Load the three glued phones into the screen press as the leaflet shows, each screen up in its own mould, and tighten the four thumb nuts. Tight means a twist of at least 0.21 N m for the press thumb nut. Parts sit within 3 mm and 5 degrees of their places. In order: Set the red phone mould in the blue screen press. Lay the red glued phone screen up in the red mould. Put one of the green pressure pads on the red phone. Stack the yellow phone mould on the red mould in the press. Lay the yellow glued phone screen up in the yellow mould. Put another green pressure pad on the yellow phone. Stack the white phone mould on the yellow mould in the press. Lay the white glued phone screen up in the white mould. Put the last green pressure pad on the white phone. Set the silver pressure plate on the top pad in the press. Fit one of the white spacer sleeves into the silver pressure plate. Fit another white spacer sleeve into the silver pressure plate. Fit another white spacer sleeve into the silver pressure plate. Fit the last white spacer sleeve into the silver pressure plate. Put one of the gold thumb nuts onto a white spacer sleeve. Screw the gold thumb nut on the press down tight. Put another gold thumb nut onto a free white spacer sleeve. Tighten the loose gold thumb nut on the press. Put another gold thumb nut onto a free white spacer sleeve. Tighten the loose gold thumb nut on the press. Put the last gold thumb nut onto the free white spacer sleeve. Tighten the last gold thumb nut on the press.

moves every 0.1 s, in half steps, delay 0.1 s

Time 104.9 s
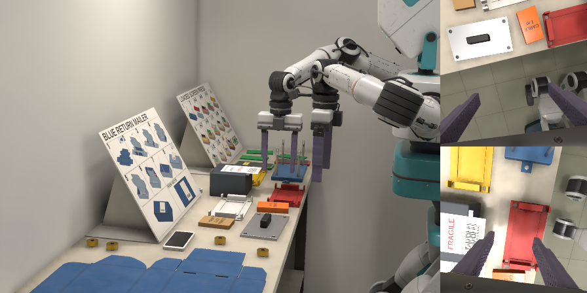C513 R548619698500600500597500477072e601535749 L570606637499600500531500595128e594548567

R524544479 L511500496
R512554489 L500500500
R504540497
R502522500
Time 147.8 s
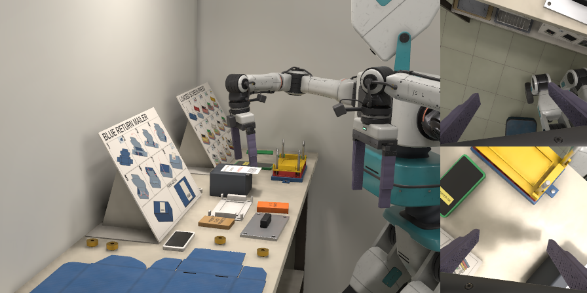C513 R523626743513599505539500408128e569564793 L588606588500600500478500598128e645550539

R451500483503426497500
R451500483503426497500
R451502483503426497500
R451500483504426499500
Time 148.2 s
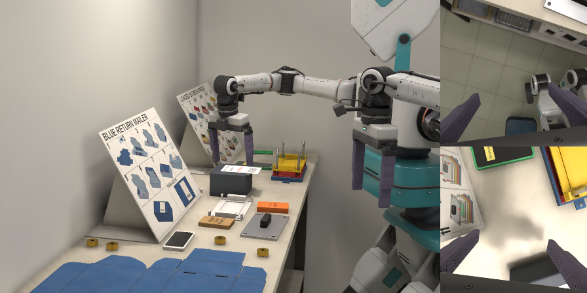C513 R512627739511598514582499443128e559563784 L588606588500600500478500598128e645550539

R451500481504426501500
R449500481504426501500
R449502481504428501500
R446502480504428501500
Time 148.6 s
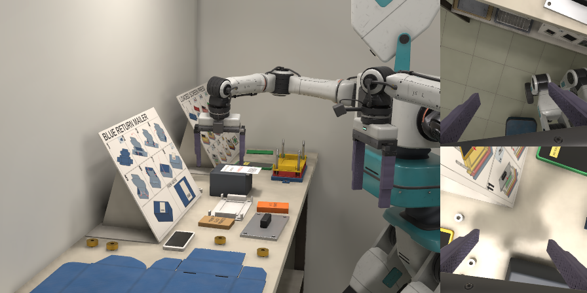C513 R501627735501598521600500495128e554562776 L588606588500600500478500598128e645550539

R446500480504426501500
R448500479505426503500e491492484
R448500477505426503500e494490487
R447500476503426503500
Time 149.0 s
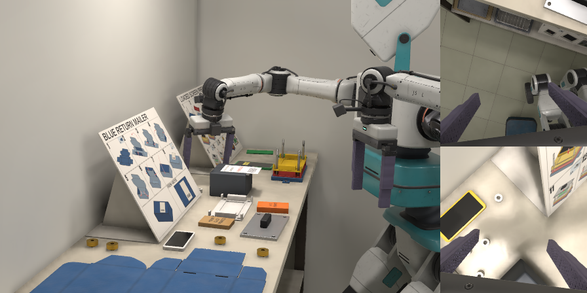C513 R490627731488597521588500548128e550561770 L588605588500600500478500598128e645550539

R447500476503426503500
R448500477504426505500
R442500477502428506500
R421500485501440504500
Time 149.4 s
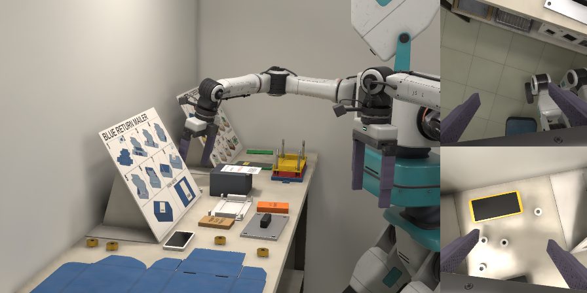C513 R478627725476596514549500587128e549561768 L589606588500600500478500598128e645550539

R404500498501454504500
R416500505501474502500
R442500508501490502500
R470500504
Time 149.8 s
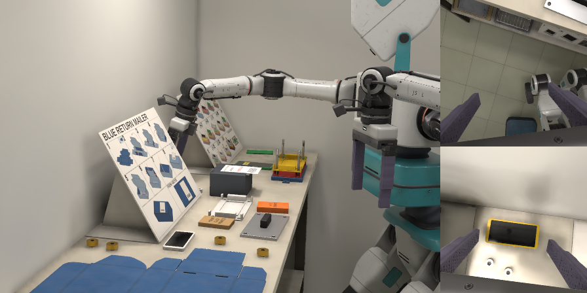C513 R461627725472596506523500597128e545563760 L588606588500600500478500598128e645550539

R490500503
hold
hold
R500512500
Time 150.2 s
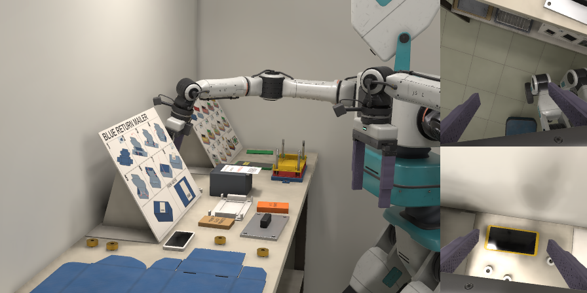C513 R458627726471596506522500597128e544563756 L588606588500600500478500598128e645550539

R502526499
R502540499
R500546500
R500538500
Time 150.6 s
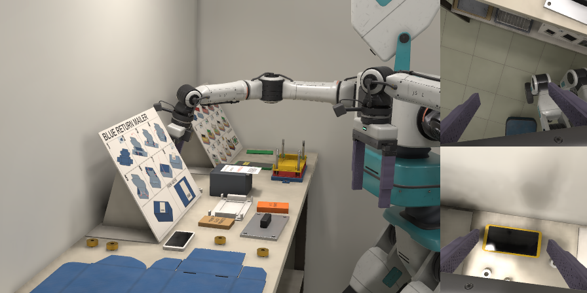C513 R459633725471596507523500597128e544565757 L588606588500600500478500598128e645550539

R500524500
R500512500
R500506500
hold
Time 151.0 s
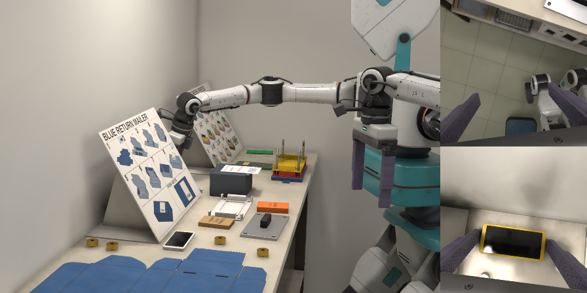C513 R458638725471595507522500597128e544568756 L588606588500600500478500598128e645550539

R500500500500500500484
R500500500
hold
hold
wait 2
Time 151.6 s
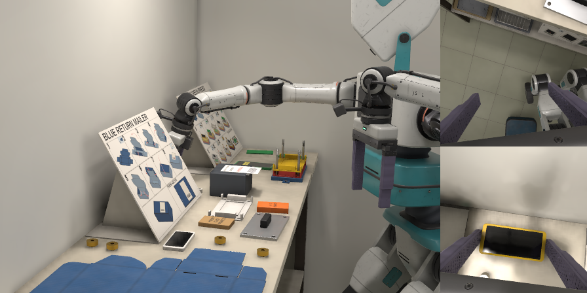C513 R458638725471595507522500597119e544568756 L588606588500600500478500598128e645550539

hold
hold
R506470498
R516440498
R550426492
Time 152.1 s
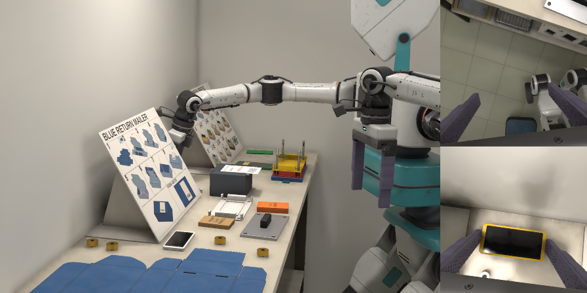C513 R459634725471595507522500597119e544567757 L588606588500600500478500598128e645550539

R587432490
R605436512
R610442537
R610454556
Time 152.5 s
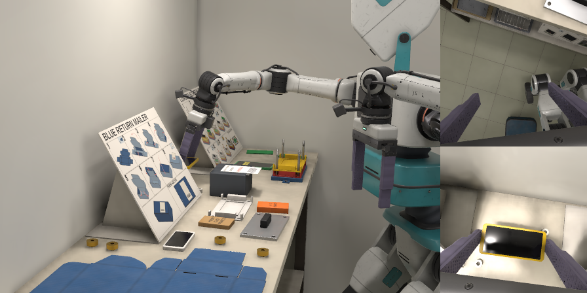C513 R475621725470595507522500597119e551560771 L588606588500600500478500598128e645550539

R610464564
R609478569e582496585
R605496568
R583528551
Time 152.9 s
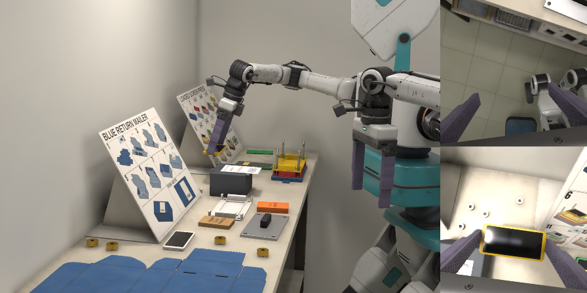C513 R501613740470595506522501597119e567559790 L588606588500600500478500598128e645550539

R553554533
R523568516
R508568506
R502562501
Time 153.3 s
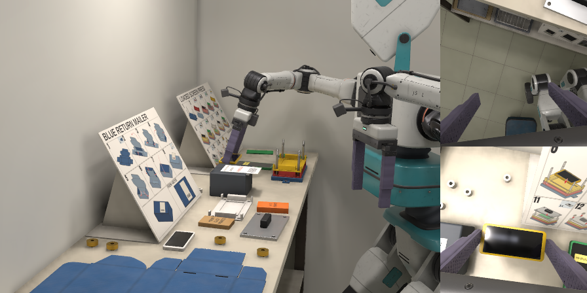C513 R511625746471596507522500597119e578563799 L588606588500600500478500598128e645550539

R500550500
R500534500
R500520500
R500510500
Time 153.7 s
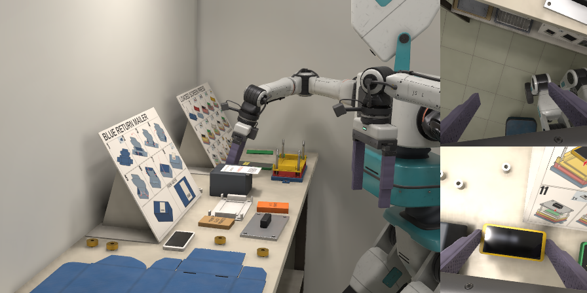C513 R511634746471596507523500597119e578565799 L588606588500600500478500598128e645550539

hold
hold
hold
R500508500
R500514500
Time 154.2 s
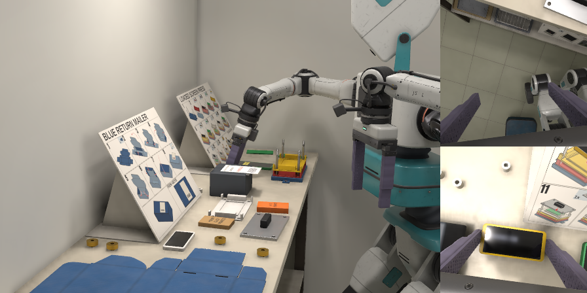C513 R511635746471596506522500597119e578566799 L588606588500600500478500598128e645550539

R500514500
R500510500
hold
hold
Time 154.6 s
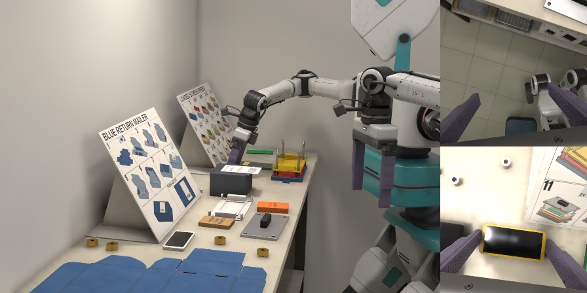C513 R511638746471596507522500597119e578566799 L588606588500600500478500598128e645550539

R500500500500500500510
R500500500500500500505
hold
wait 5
R500474500
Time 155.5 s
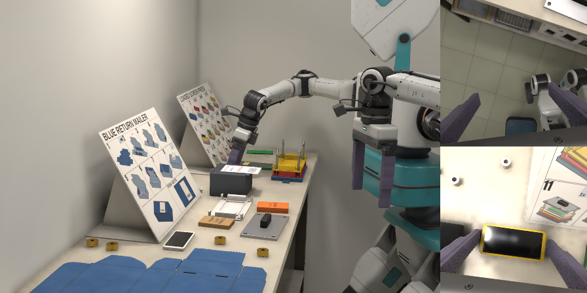C513 R511638746471596507522500597124e578566799 L588606588500600500478500598128e645550539

R500448500500504500500
R502438501499522496500
R502446501497542490460e474476482
R501470502495556489460
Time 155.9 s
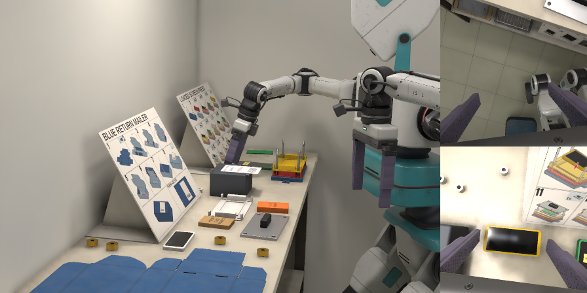C513 R511629746472596508529500596124e577565799 L589606588500600500478500598128e645550539

R503492503495564489460
R505504503493568490500
R504504499491570490500
R502504499490570493463
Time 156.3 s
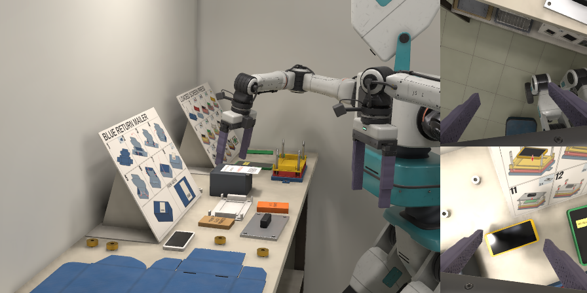C513 R512626747486598513569500572104e571562794 L588606588500600500478500598128e645550539

R502504499488568495500
R501504498488568495500
R501504498486568496500
R499504496487566498500
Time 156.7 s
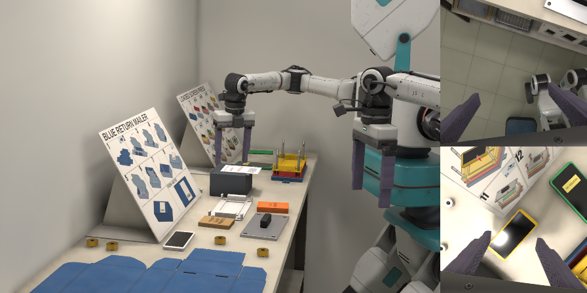C513 R512627746497600509596500528079e568563792 L589606588500600500478500598128e645550539

R499502498488560501500
R499502498492546500500e508496506
R499502498494532502500
R498500499496516501500
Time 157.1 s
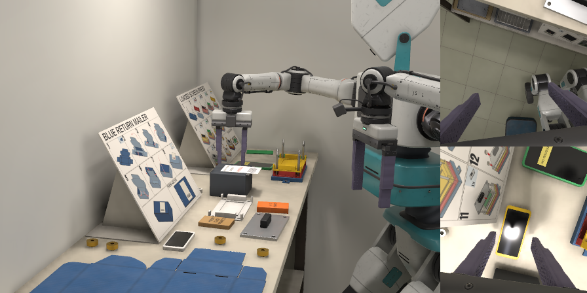C513 R512627746500600501599500485067e569563793 L588605588500600500478500598128e645550539

hold
R500500500
hold
hold
hold
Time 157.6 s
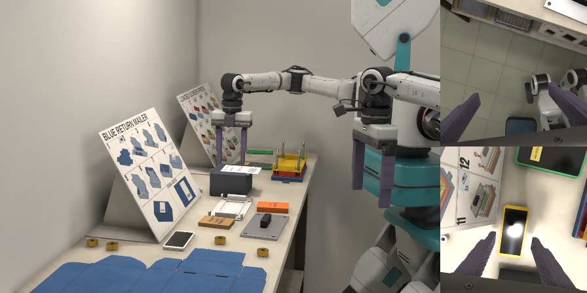C513 R512627746500600500597500478067e570563794 L588606588500600500478500598128e645550539

R501512502
R501528502
R500540500
R500544500
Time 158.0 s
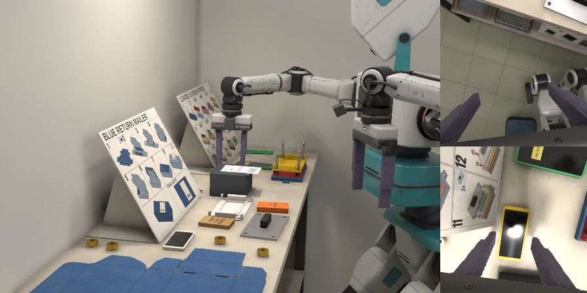C513 R512631746500600500597500478067e570564794 L588606588500600500478500598128e645550539

R500536500
R500524500
R498514501
R500508500
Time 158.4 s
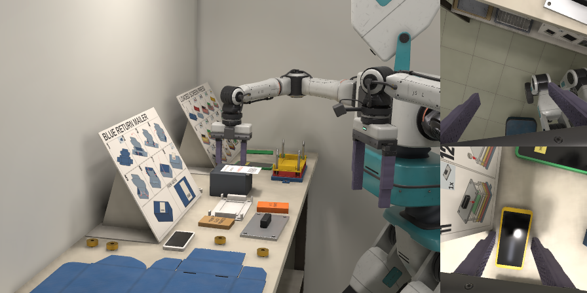C513 R512638746500600500598500478067e570566794 L588606588500600500478500598128e645550539

hold
hold
R500498500500500500481
hold
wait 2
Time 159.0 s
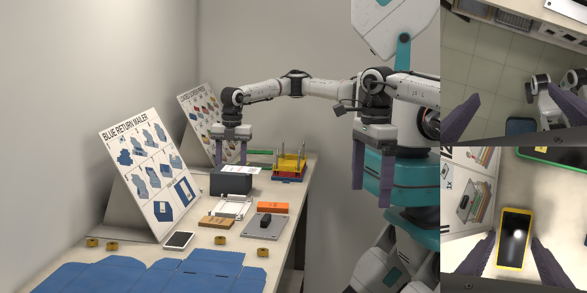C513 R512639746500600500598500478067e570566794 L588606588500600500478500598128e645550539

hold
hold
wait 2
R502472501
R511442503
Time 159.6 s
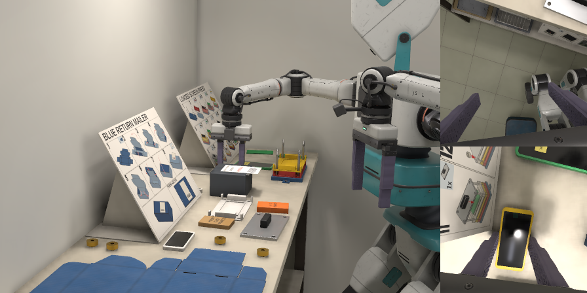C513 R512639746500600500598500478056e570566794 L588606588500600500478500598128e645550539

R536420509
R565412517
R584414526
R595420527
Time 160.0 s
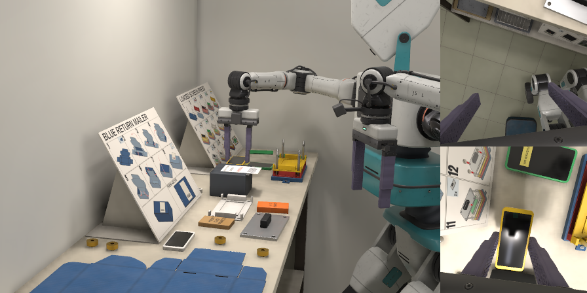C513 R519623748499600500598501478056e576563798 L588606588500600500478500598128e645550539

R602430529
R609440531
R616460534
R616484534
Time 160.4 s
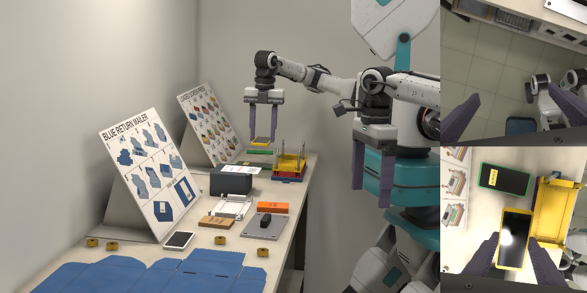C513 R538609753499600499598501478056e592563806 L588606588500600500478500598128e645550539

R595520527e588532518 Le500500500
R568548518
R536562509
R513564502
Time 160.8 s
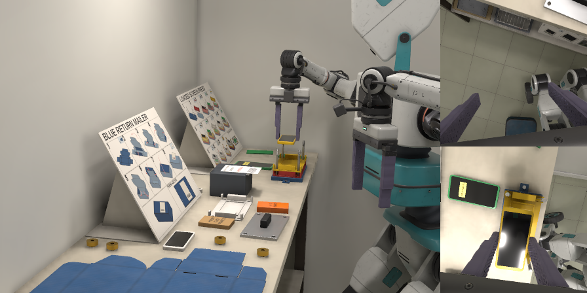C513 R561610760499600500598501478056e611570810 L589606588500600500478500598128e645550539

R502556499
R500548500
R500532500
R500518500
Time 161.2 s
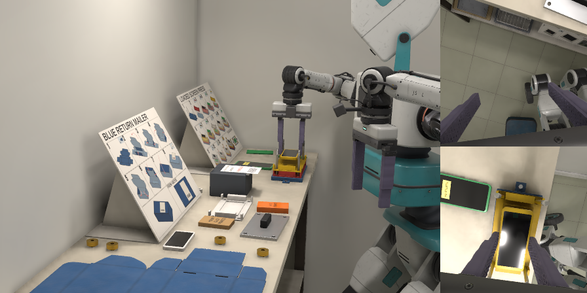C513 R563623760500600500598500478056e617570810 L588606588500600500478500598128e645550539

R500510500
hold
R500500500
hold
